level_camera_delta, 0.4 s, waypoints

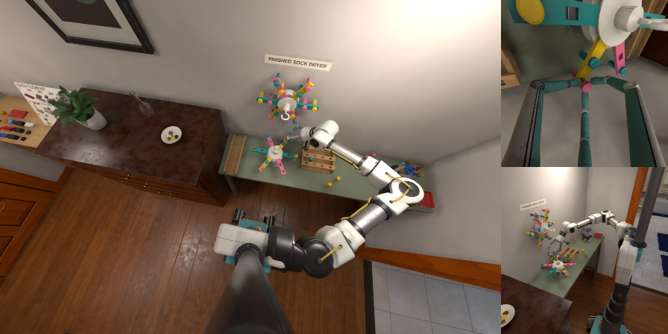R 234 911 548, -43 83 37, -63 -56 54, 20, tips 0 -13 198, 15 11 199, -15 10 200. Base. Camera 1850, 0 93 36, 100 0 0

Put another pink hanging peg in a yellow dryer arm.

R502489500498504502507t500494501i503501499m498501500 B500500500
